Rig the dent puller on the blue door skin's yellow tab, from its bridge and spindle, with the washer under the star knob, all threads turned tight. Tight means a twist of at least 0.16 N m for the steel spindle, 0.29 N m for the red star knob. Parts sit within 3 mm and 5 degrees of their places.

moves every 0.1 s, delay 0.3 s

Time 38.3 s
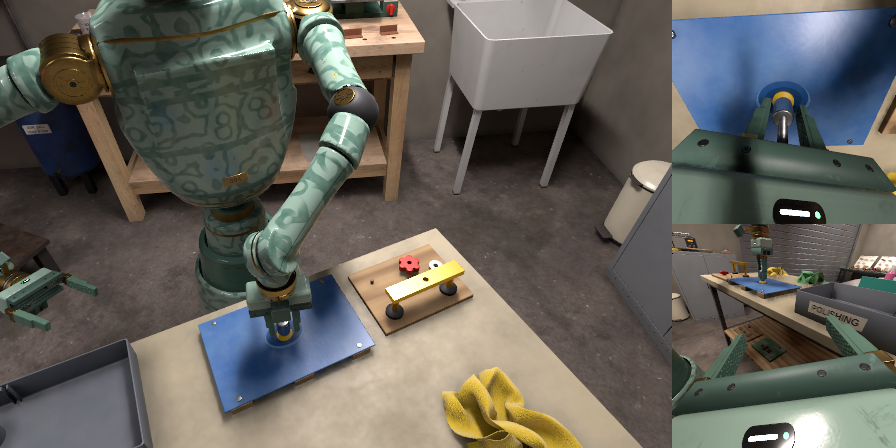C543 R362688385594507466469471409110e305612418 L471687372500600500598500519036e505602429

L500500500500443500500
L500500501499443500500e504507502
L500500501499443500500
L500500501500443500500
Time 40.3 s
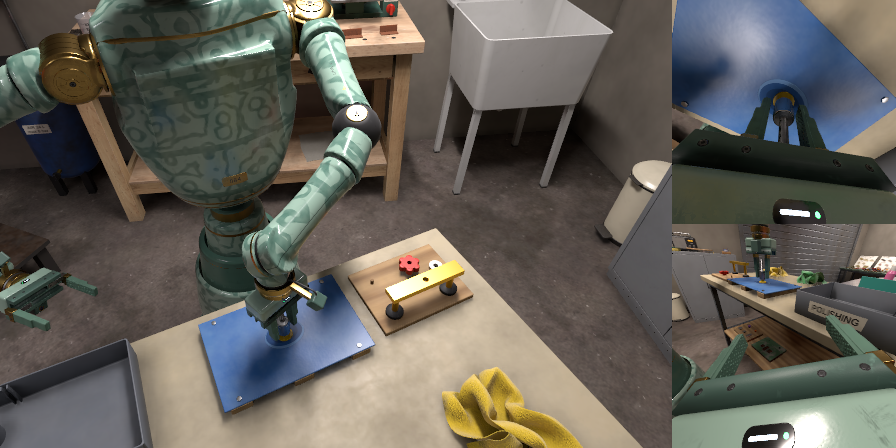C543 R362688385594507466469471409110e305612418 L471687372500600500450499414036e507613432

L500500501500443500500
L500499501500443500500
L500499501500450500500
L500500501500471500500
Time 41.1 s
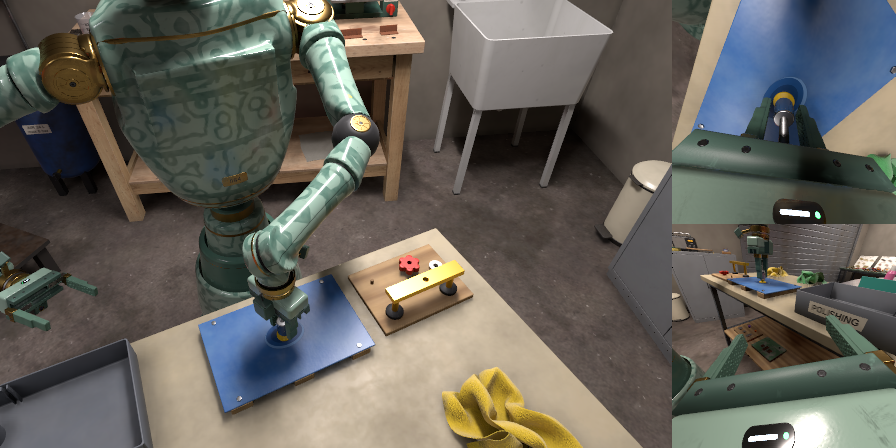C543 R362688385594507466469471409110e305612418 L471687372500600499577500436036e507619434

hold
hold
L500499500500507500500
L500499500500528500500
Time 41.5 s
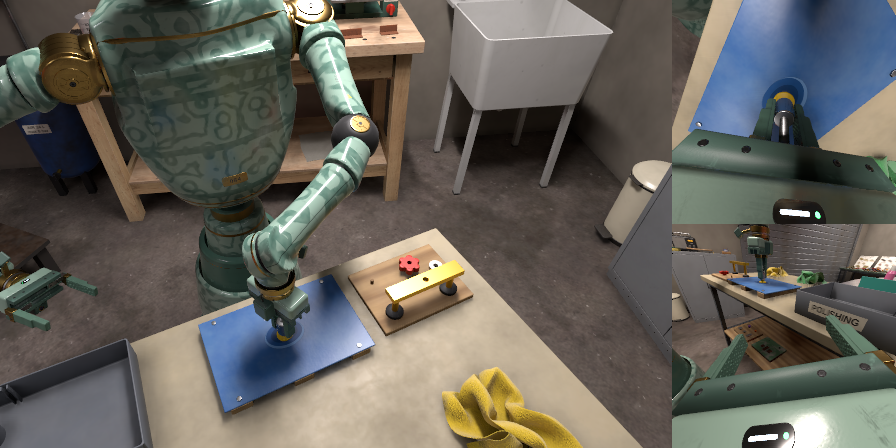C543 R362688385594507466469471409110e305612418 L471687372500600499577500437024e506619434

L500499500500547500500
L500499500500556500500
L500500500500557500500
L500500500500557500500
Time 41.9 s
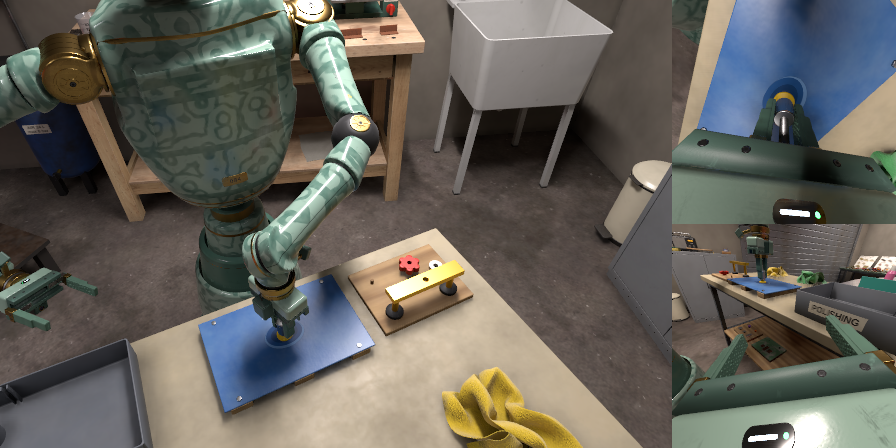C543 R362688385594507466469471409110e305612418 L471687372500600500558500418024e507617433

L500500500500557500500
L500500500500557499500
L500500500500557499500
L500500500500556500500
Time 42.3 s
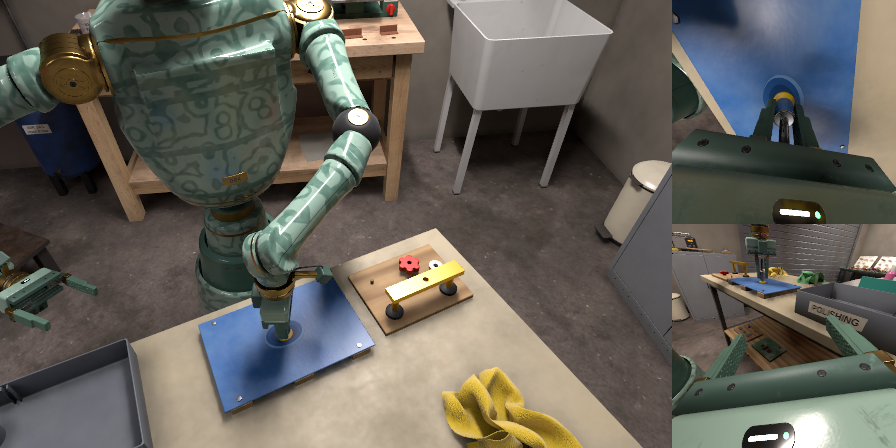C543 R362688385594507466469471409110e305612418 L471687372499600500469500405024e507613432

L501500500500556500500
L501500500500557500500
L500500500500557500500e500497499
L500500500500557500500
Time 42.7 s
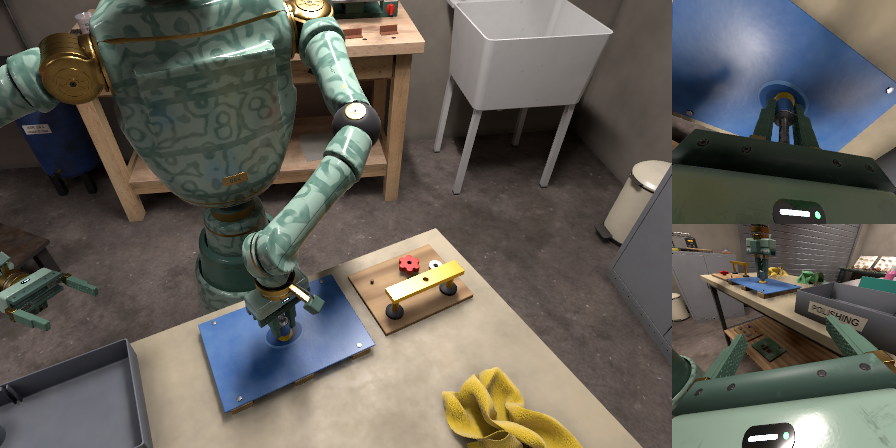C543 R362688385594507466469471409110e305612418 L471687372500600500414500450024e507610431

L500500500500556500500
L500500500500557500500
L500500500500557500500
L500500500500557500500
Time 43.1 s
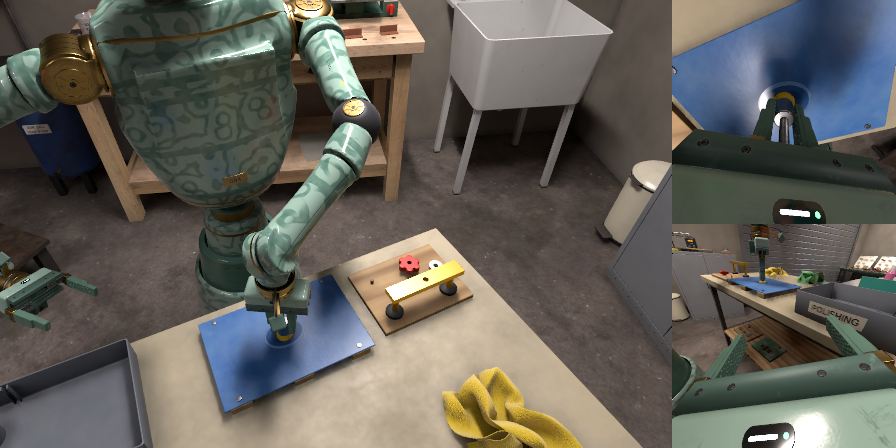C543 R362688385594507466469471409110e305612418 L471687372500600500405500530024e507608430

L500500500500557500500
L501500500500557500500
L501500500500557500500
L501500500500557500500
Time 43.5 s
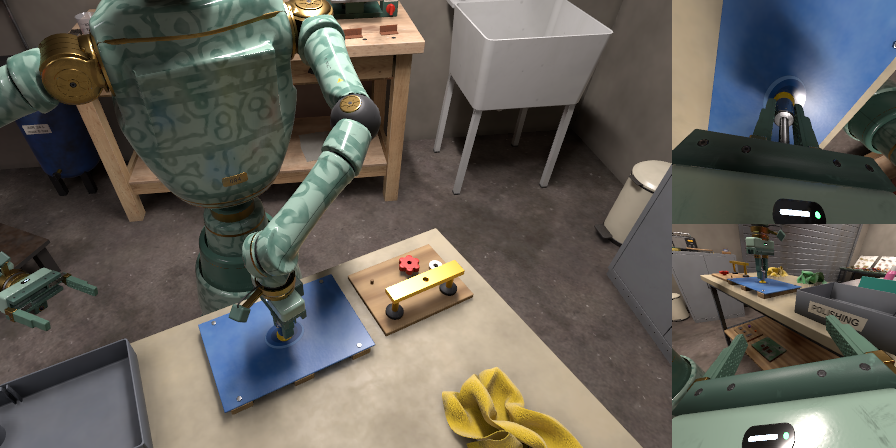C543 R362688385594507466469471409110e305612418 L471687372500600500457500590024e506606429

L501500500500557500500
L500500500500557500500
L501500500500553500500
L501500500500543500500
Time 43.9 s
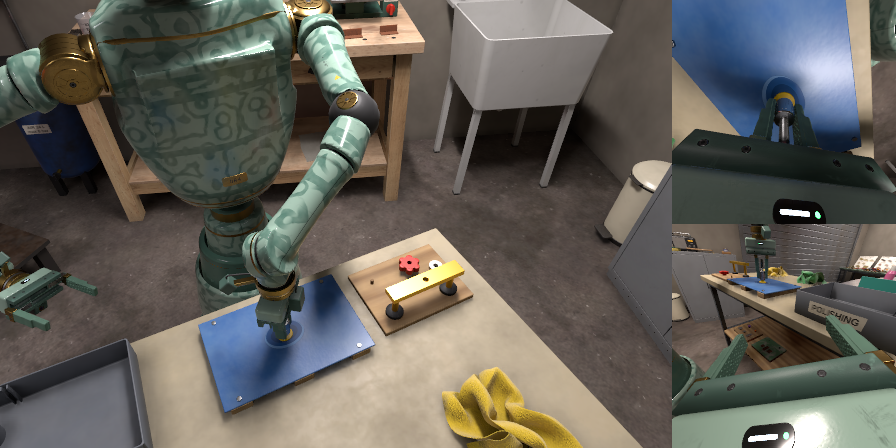C543 R362688385594507466469471409110e305612418 L471687372500600500548500588024e506604429

L501500500500534500500
L501499500500530500500
L501499500500526500500
L500499501500515500500
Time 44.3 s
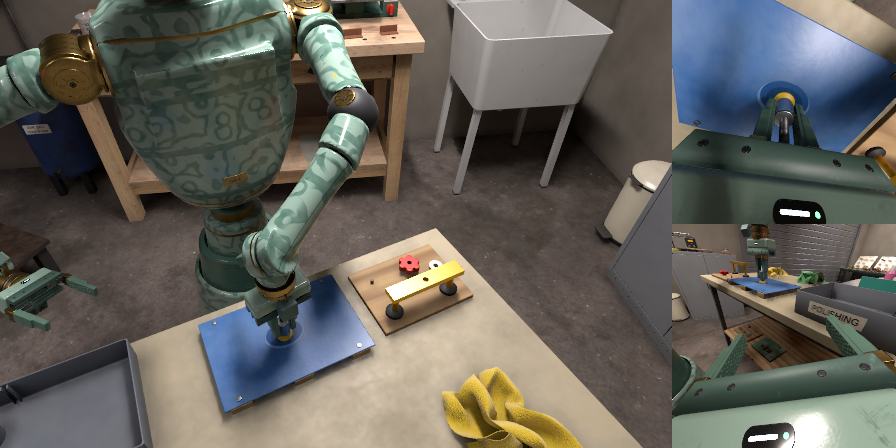C543 R362688385594507466469471409110e305612418 L471687372500600500591501541024e505602429

hold
hold
L501499501500501500522
hold
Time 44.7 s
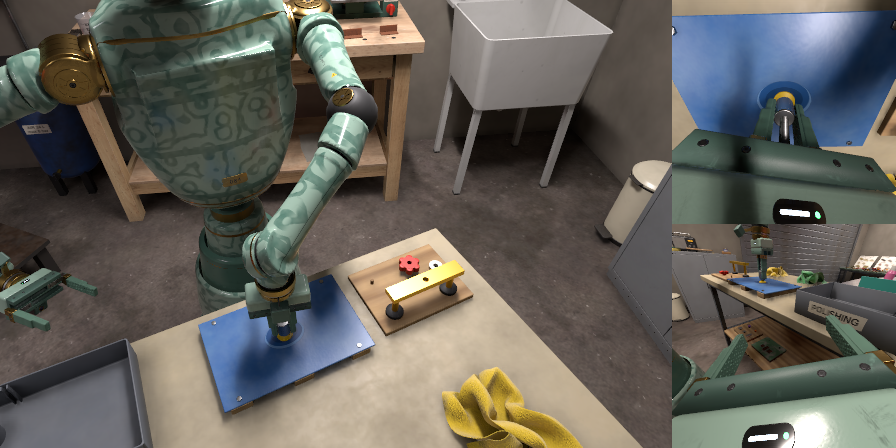C543 R362688385594507466469471409110e305612418 L471687372500600500598500519024e505602428

hold
hold
L499500501500493500500
L499500501500473500500
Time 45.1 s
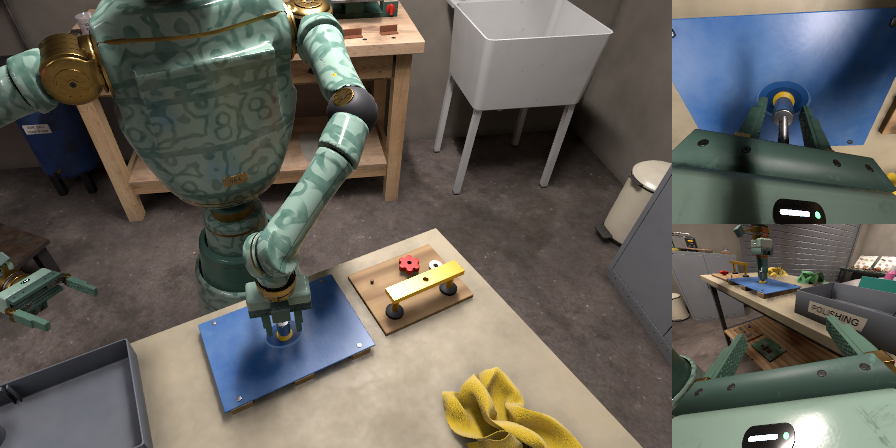C543 R362688385594507466469471409110e305612418 L471687372500600500598500518046e505602428

L500500501500454500500
L500499500500446500500
L500499500500445500500
L500500500500445500500e502507502
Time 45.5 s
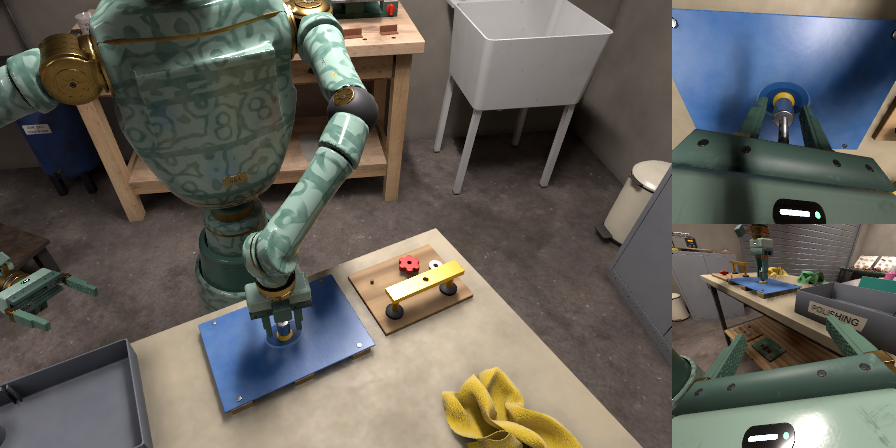C543 R362688385594507466469471409110e305612418 L471687372500600500590500543046e505602429

L500500500500444500500
L500500501500445500500
L500500501499445499500
L500500501499445499500
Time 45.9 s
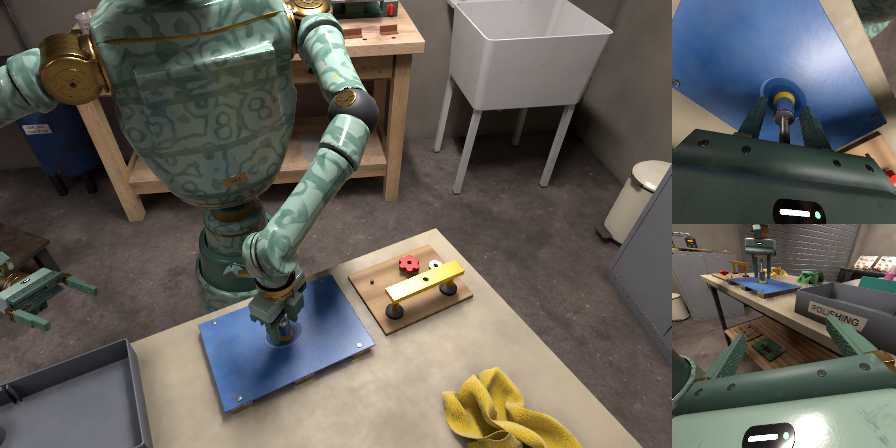C543 R362688385594507466469471409110e305612418 L471687372500600500532500595046e506605429

L500499500500444500500
L500499500500445501500
L500500500500451500500
L500500500500472500500
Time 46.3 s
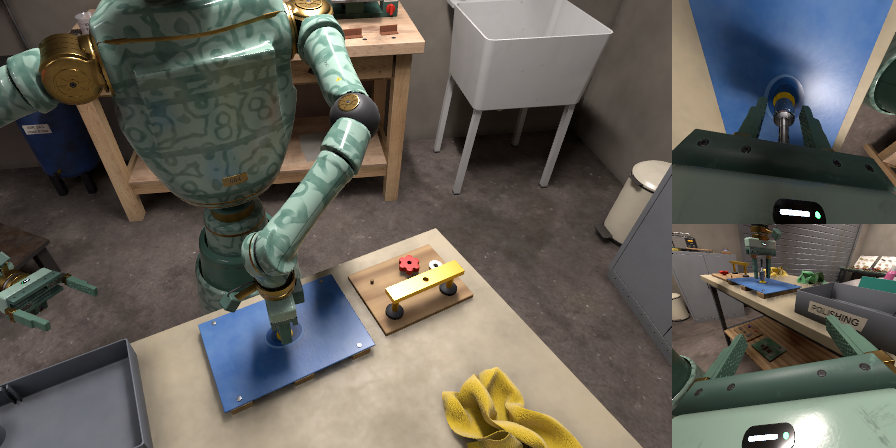C543 R362688385594507466469471409110e305612418 L471687372500600500453500588046e506606430

L500500501500491500500
hold
hold
hold
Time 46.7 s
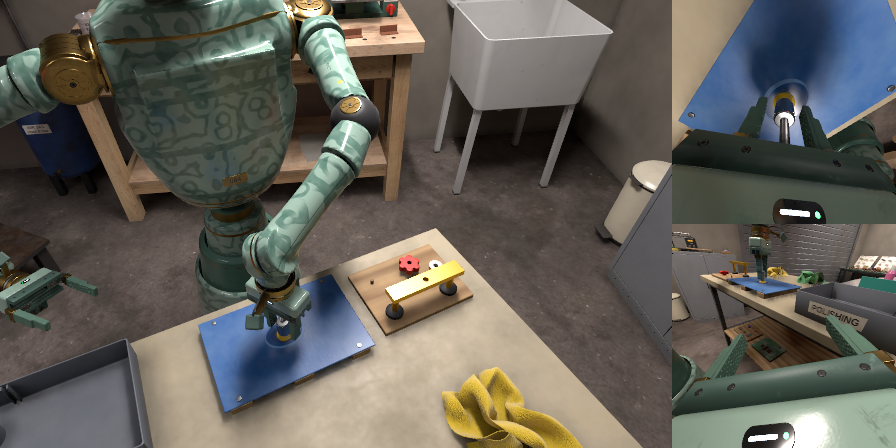C543 R362688385594507466469471409110e305612418 L471687372500600500413500550046e506607430

L500490500
L501479500499500500500
L506471502498501501500
L514469505497503503500
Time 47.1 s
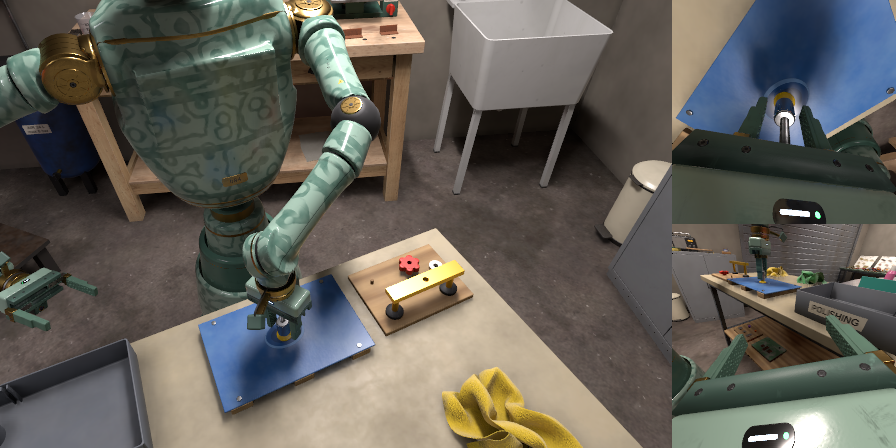C543 R362688385594507466469471409110e305612418 L471686372500600500414500550046e507606430

L527473509495506506500
L539480512493508509518
L546486514492510510500
L546489514491511510500
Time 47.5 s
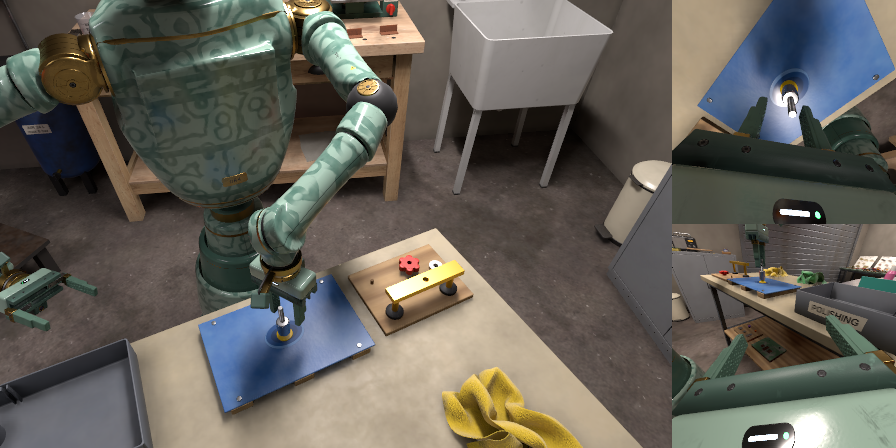C543 R362688385594507466469471409110e305612418 L477674374496600495416499554046e519599434

L544491514491511511500
L544493513491510511500
L544494513491510511500
L543494513491511511500
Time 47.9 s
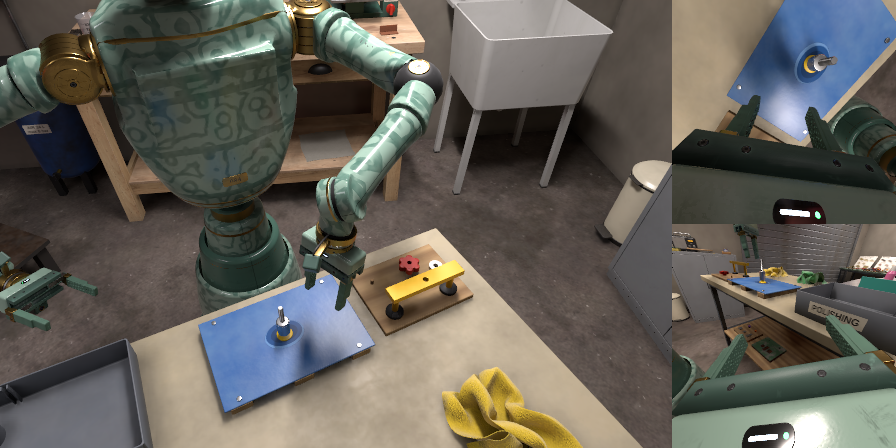C543 R362688385594507466469471409110e305612418 L496669380480596483426496567064e540599451

L543495514491511511500
L544495514490510511500
L545496514490510511500
L546497514491510510500
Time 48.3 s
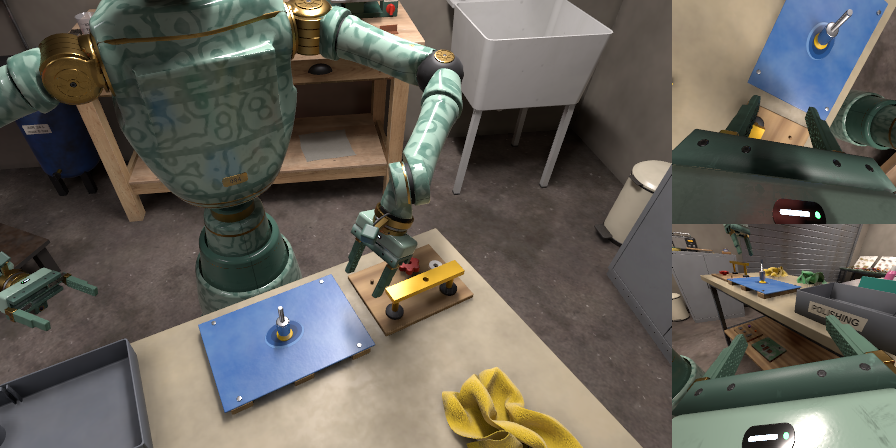C543 R362688385594507466469471409110e305612418 L514666385462589475438495578064e551602468

L544499514492510509500
L539501512493509508500
L530503509494506506500
L520505506496504504500
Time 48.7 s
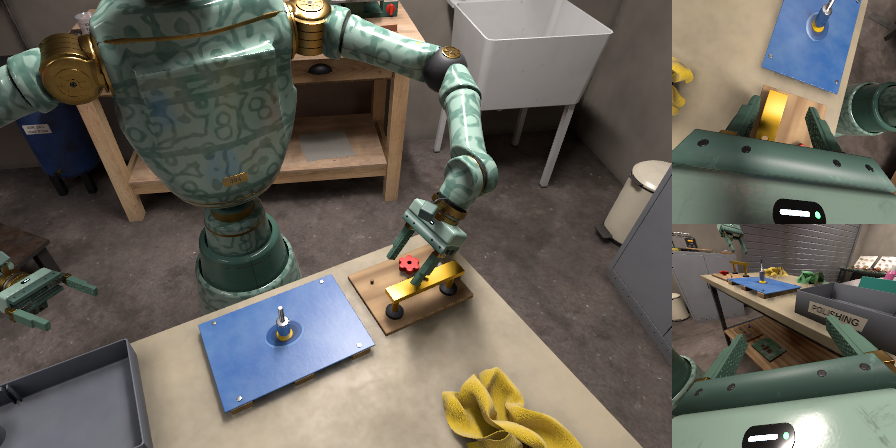C543 R362688385594507466469471409110e305612418 L533665392446579470450498586064e555605478

L509504504
L502501501
hold
hold
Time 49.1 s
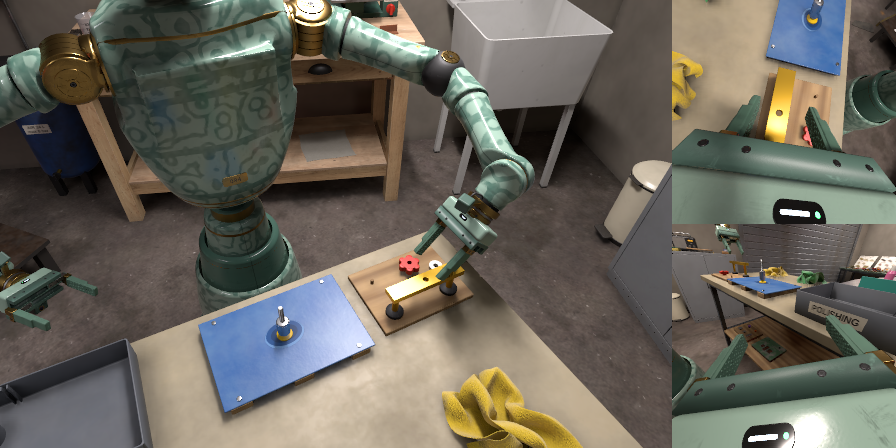C543 R362688385594507466469471409110e305612418 L543667395439573469456500590064e555608478

L498508499
L496516498
L495523497
L495526496
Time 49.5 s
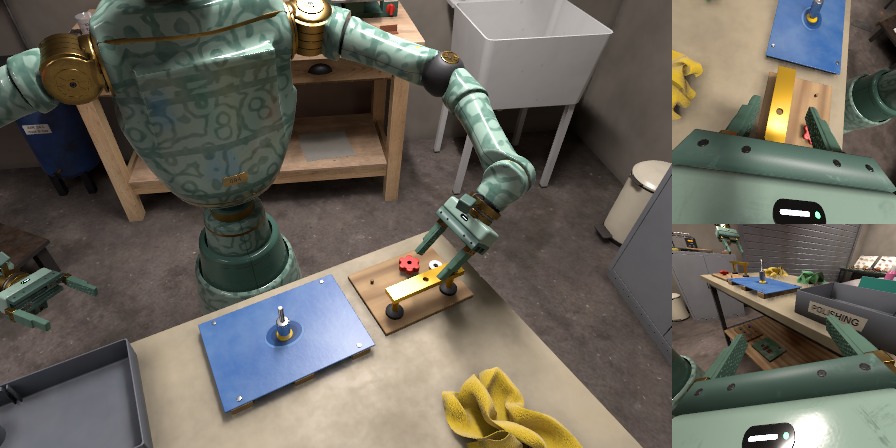C543 R362688385594507466469471409110e305612418 L542668394439573470456500590064e554608477

L497524498
L499517500
L500508500
hold
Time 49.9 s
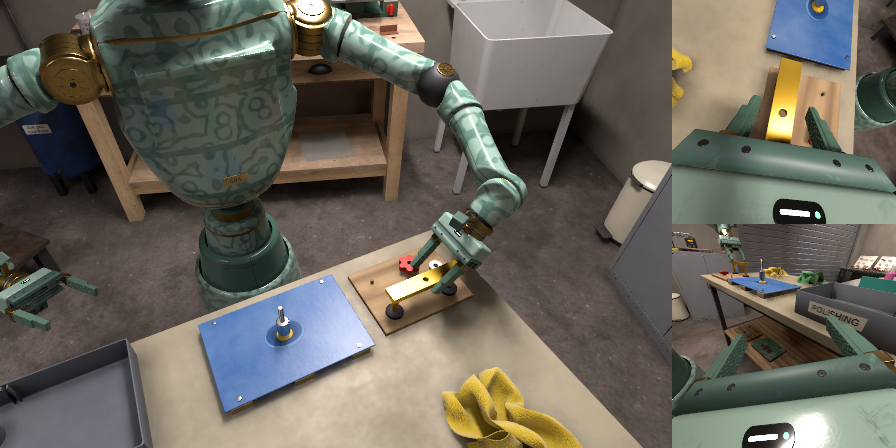C543 R362688385594507466469471409110e305612418 L541678393439573470456500590064e551613474

hold
L500500501500500500460
L500500501500500500460
L500499501500500500460
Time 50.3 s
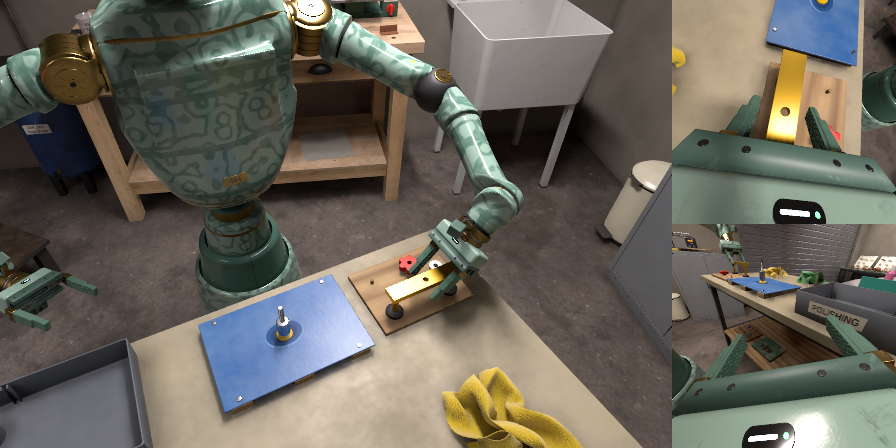C543 R362688385594507466469471409110e305612418 L541680393439573470456500590064e551615473

L500499500500500500490
L500499500500500500490
L500499500500500500490
hold
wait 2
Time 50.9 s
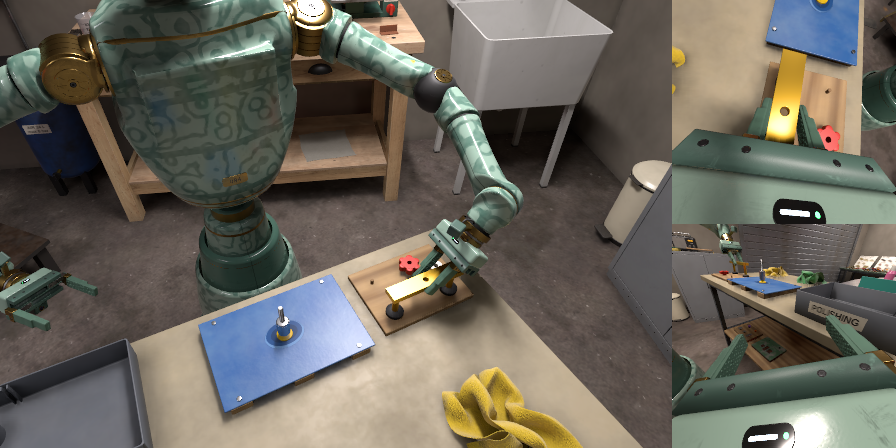C543 R362688385594507466469471409110e305612418 L541680393439573470456500590034e551615473

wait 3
L500498500
hold
hold
L500499501
hold
L499498500
L497490499
L493481496
L480478490
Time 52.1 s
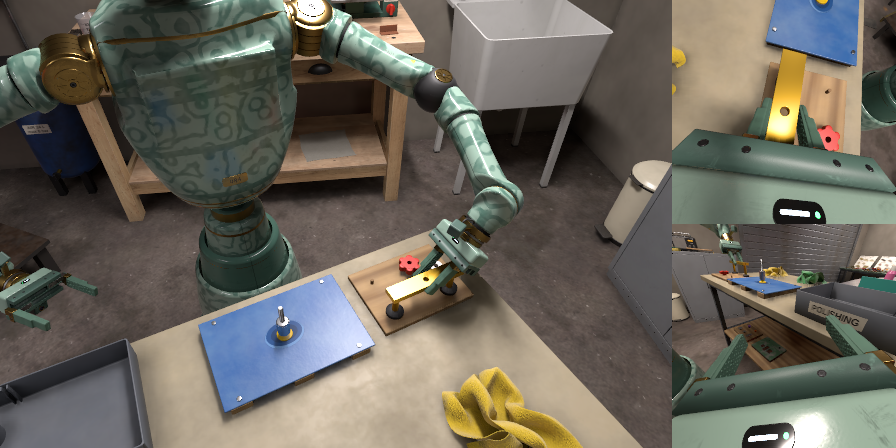C543 R362688385594507466469471409110e305612418 L540680393439573470456500590034e551614473

L467478483
L458481478
L455485477
L454489478
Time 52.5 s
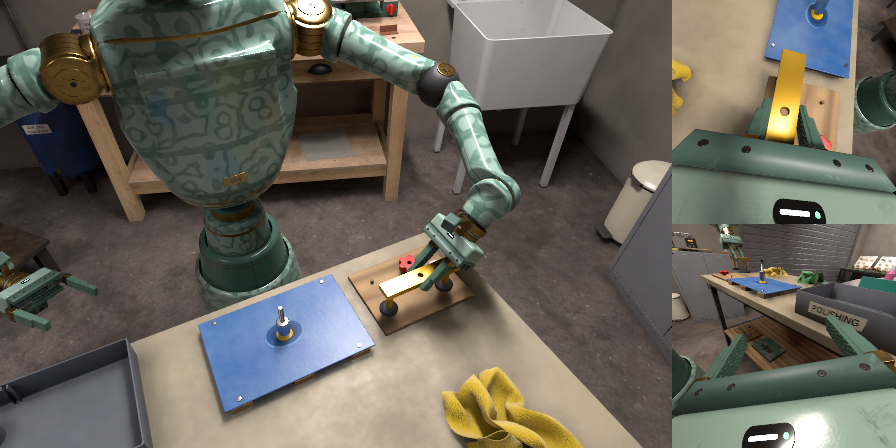C543 R362688385594507466469471409110e305612418 L533672389439573470455500590034e552611473

L453491479
L452492479
L452493480
L451494482
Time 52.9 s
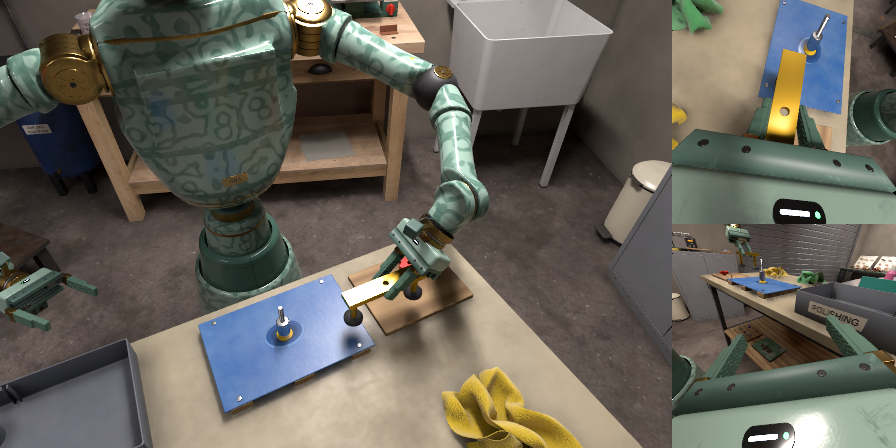C543 R362688385594507466469471409110e305612418 L511667378439573470456500590034e548611466

L451495484
L450496486
L450497491
L452499499
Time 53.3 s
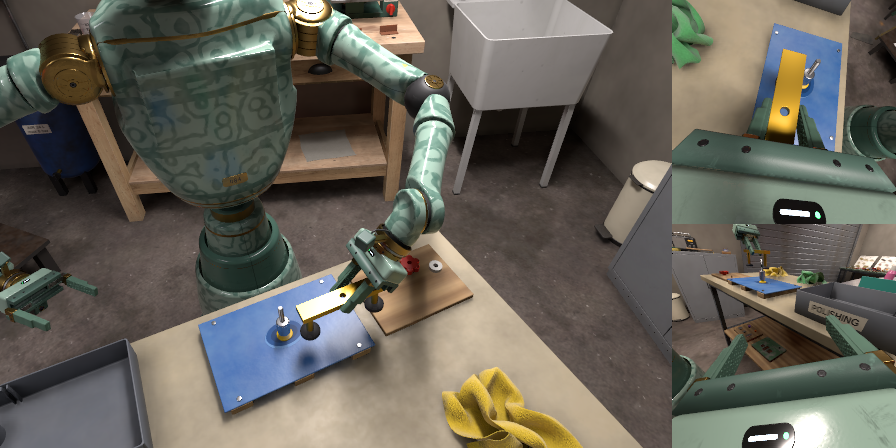C543 R362688385594507466469471409110e305612418 L493665370439573470456500590034e542612456

L458501507
L473505510
L488507509
L497505506
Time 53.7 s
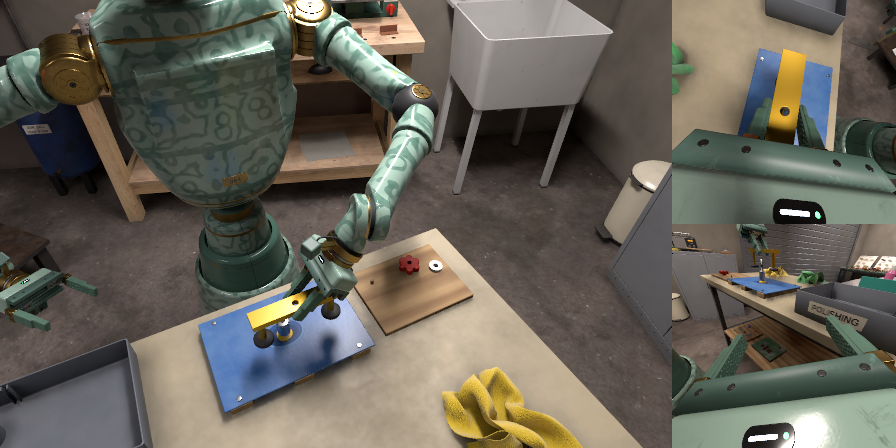C543 R362688385594507466469471409110e305612418 L471665369439573470455500590034e536613450

hold
hold
hold
L500500500
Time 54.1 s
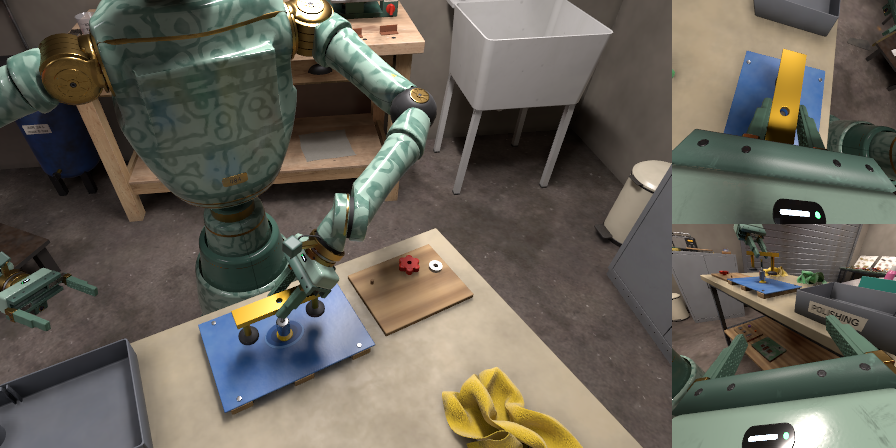C543 R362688385594507466469471409110e305612418 L470668371439573470456500590034e536614451

L500503500500500499500
L500505500
L500505500
L500505501
L500504501
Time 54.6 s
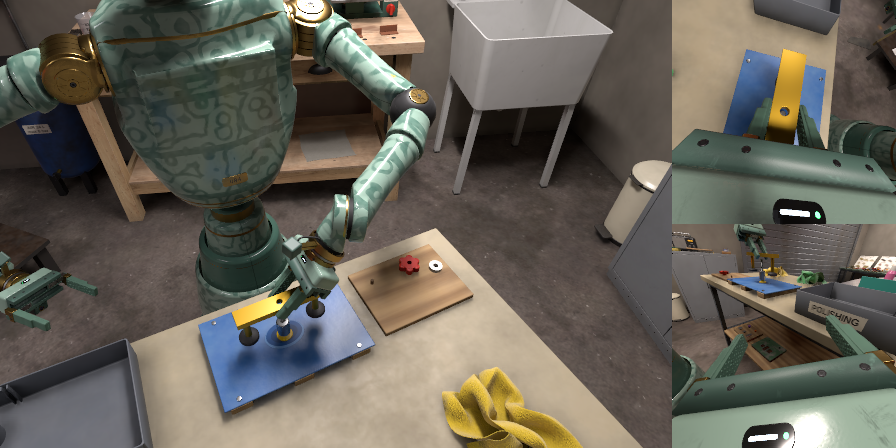C543 R362688385594507466469471409110e305612418 L470669371440574470456500590034e535614450

L500505501
L500505500
L500505500
L500504501
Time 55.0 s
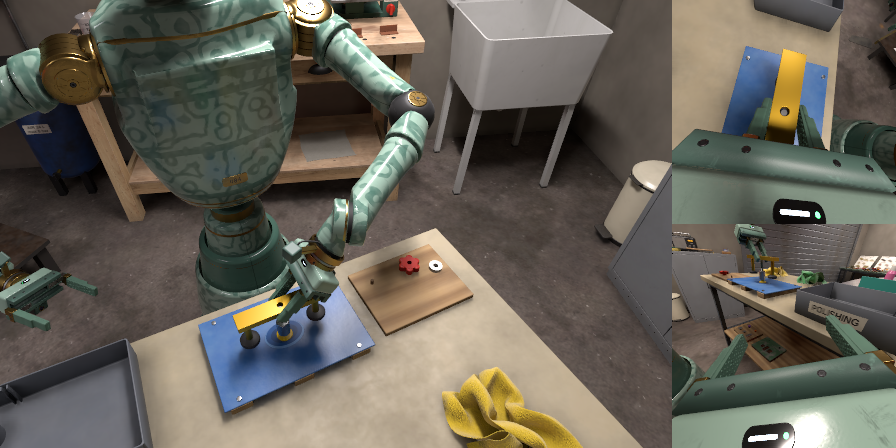C543 R362688385594507466469471409110e305612418 L470671371440574470456500590034e535616450

L500504501
L500505501
L500505500
L500505500
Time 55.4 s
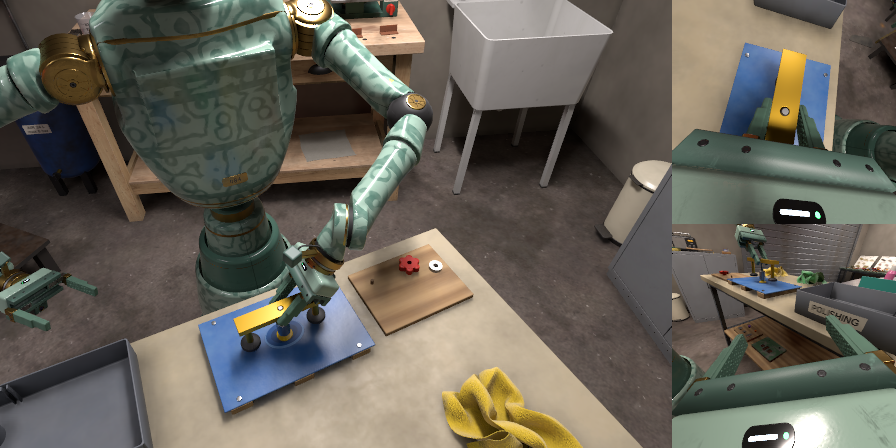C543 R362688385594507466469471409110e305612418 L470674371440574470456500590034e534617450

L500505500
L500505501
L500504501
L501504501
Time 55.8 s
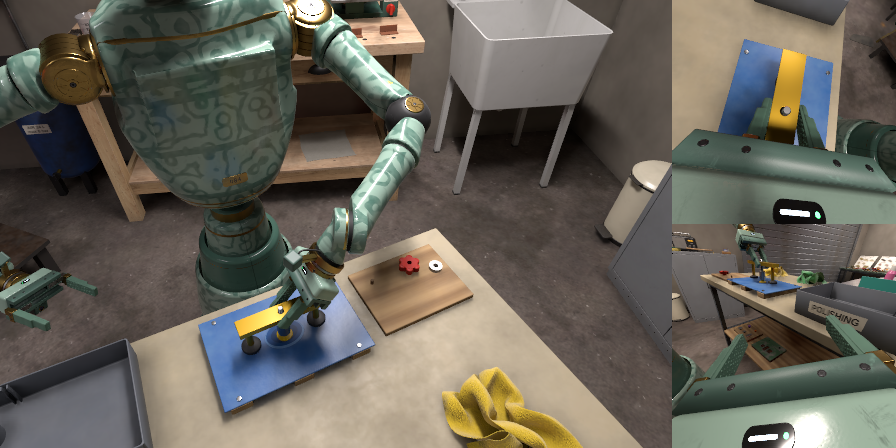C543 R362688385594507466469471409110e305612418 L470676371440574470456500590034e533618450

L501503500
hold
L500499500500500500500
hold
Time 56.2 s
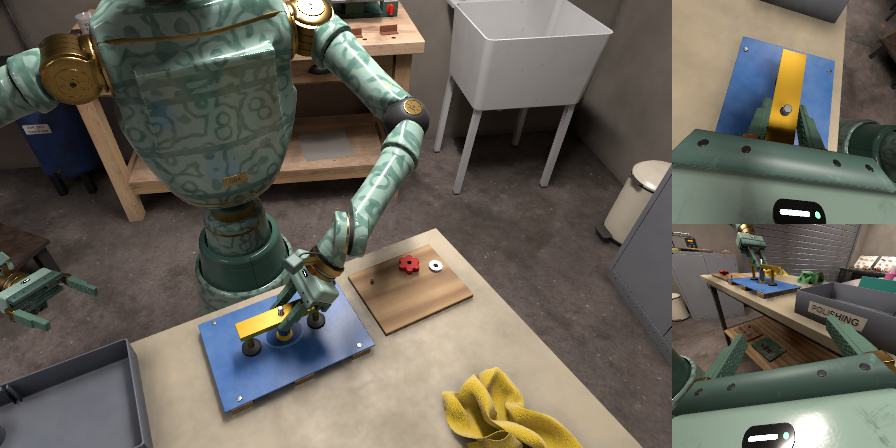C543 R362688385594507466469471409110e305612418 L470678371439573470456500590034e533620451

hold
hold
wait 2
L500500501500500499516
hold
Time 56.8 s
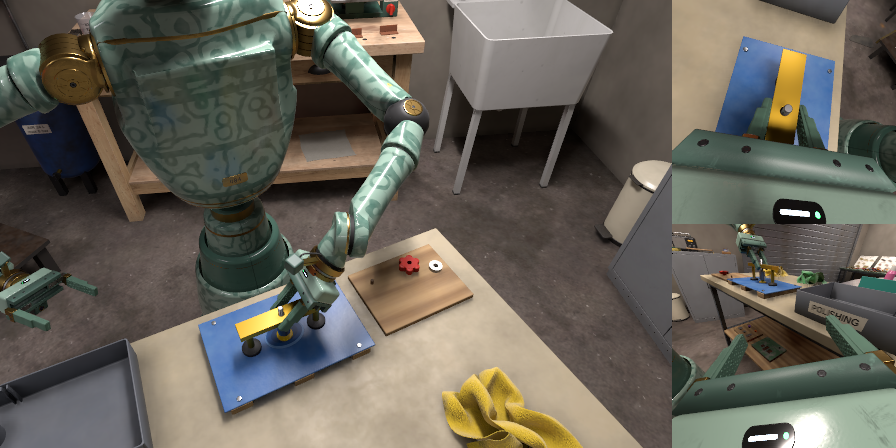C543 R362688385594507466469471409110e305612418 L470678371439573470456500590034e533620451

hold
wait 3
L500489500
L503478502
L518477509500495500500
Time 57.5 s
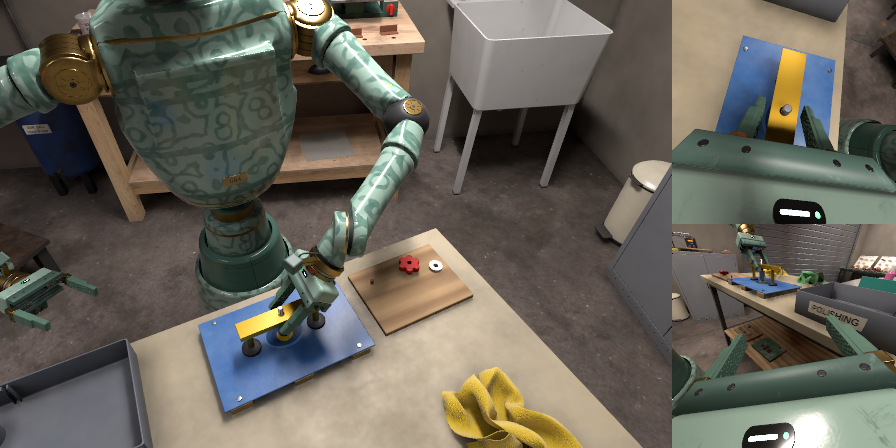C543 R362688385594507466469471409110e305612418 L470678371440574470456501590050e533619451

L533484517500490501500
L544492523499487501500
L548498525499485501492
L549502525500483501500
